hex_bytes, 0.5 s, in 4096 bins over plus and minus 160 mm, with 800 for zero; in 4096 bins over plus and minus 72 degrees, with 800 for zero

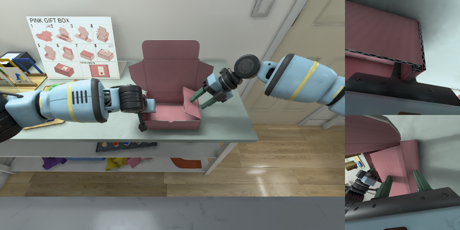R 107 400 366, -63 78 -1, 78 63 0, 58. L -121 464 379, 1 86 51, -100 1 0, 9. Base. Head 0 53. Camera 1287, 0 80 60, 100 0 0

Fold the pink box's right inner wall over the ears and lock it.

7EE8628C05C3903786924800800800800800800F0D800800800800800
